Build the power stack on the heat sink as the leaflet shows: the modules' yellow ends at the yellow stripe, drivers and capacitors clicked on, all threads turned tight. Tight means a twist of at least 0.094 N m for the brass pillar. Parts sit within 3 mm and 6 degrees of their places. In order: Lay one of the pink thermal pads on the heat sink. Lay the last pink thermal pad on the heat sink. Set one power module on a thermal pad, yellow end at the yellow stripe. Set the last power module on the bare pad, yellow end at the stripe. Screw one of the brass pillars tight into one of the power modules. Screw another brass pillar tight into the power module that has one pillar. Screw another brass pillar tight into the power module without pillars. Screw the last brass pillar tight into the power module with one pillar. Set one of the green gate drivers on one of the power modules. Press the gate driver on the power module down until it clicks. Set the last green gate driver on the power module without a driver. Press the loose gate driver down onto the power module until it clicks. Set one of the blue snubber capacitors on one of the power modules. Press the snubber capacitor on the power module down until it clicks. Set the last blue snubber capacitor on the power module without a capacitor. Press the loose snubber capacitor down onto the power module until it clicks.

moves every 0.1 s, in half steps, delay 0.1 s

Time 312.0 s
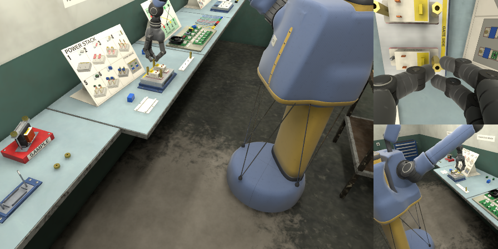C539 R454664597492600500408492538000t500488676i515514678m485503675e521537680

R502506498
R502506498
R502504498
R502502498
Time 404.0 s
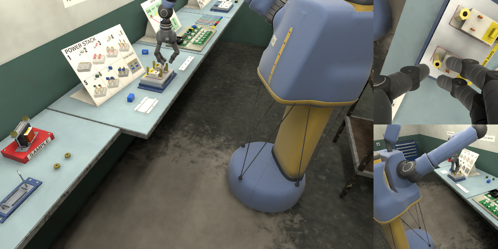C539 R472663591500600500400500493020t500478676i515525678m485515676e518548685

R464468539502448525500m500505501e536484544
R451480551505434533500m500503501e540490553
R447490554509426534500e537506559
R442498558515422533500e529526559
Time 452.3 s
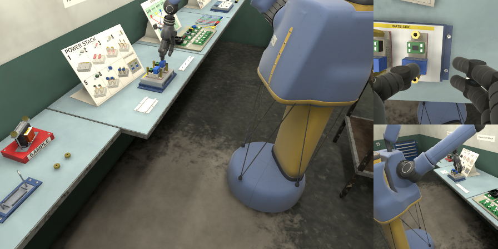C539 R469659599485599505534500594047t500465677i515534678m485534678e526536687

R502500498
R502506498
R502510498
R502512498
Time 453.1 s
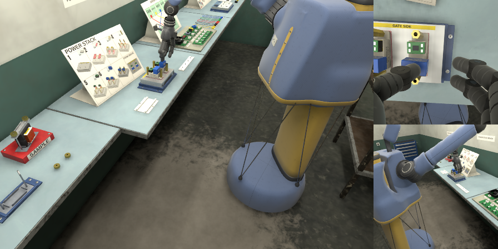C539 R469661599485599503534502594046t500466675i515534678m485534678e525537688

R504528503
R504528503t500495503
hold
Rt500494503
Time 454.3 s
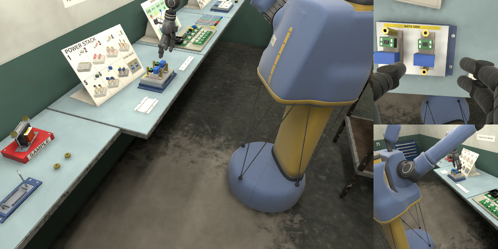C539 R470652596483599503534503594080t500443678i515545678m485545678e528533687

R524426423492500515500t500506499e515466480
R520438434492498513500e512474486
R516454452493498509500e509482493
R510472473495500505500t500501500e504492499
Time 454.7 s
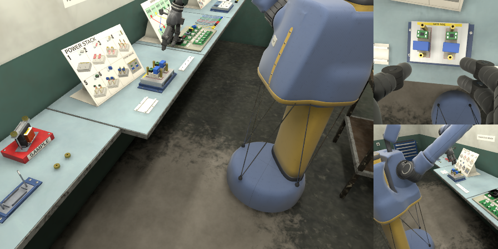C539 R475635580472596497533512594071t500452677i515545678m485545678e532524682

R506488489
R503496496
hold
R502498498
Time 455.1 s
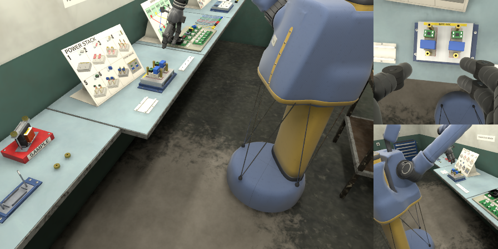C539 R475633578471596496533514593070t500453677i515545678m485545678e533522681

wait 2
R503498496
hold
R503498496
hold
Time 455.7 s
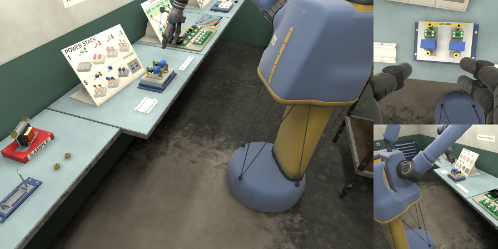C539 R475633577471596495533514593070t500453677i515545678m485545678e532522681

hold
hold
hold
hold
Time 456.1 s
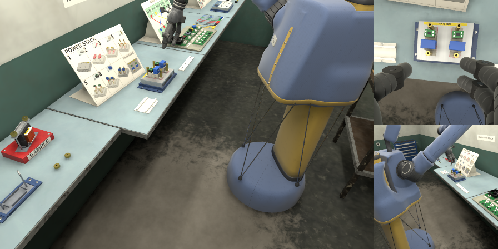C539 R476633577471596495533514593070t500453677i515545678m485545678e532522681

hold
hold
hold
hold
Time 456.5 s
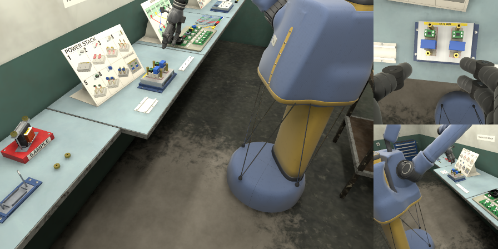C539 R475633577471596495533514593070t500453677i515545678m485545678e532522681

done
